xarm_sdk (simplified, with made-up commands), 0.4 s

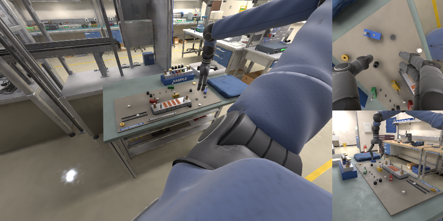R 424 -825 106, 0 0 -100, -51 86 0, 72, tips 0 -50 177, 15 44 178, -15 43 178. Base. Head -48 44. Camera 107 -70 586, 48 -53 -70, -74 -67 0
arm.set_servo_cartesian([424.1, -824.6, 106.0, 179.8, -0.1, -149.3])
arm.set_gripper_position(399)
arm.move_thumb(0.0, -50.4, 176.9)
arm.move_index(15.2, 43.8, 178.4)
arm.move_middle(-15.2, 43.4, 178.2)
base.move(0.0, 0.0, 0.0)
head.move(-48.1, 43.9)

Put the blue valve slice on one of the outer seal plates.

arm.set_servo_cartesian([402.9, -895.3, 101.9, 180.2, -0.1, -160.0])
arm.set_gripper_position(360)
arm.move_thumb(0.0, -44.4, 176.4)
arm.move_index(15.2, 42.6, 178.4)
arm.move_middle(-15.2, 42.4, 178.2)
base.move(0.1, 0.0, 0.0)
head.move(-48.0, 43.9)
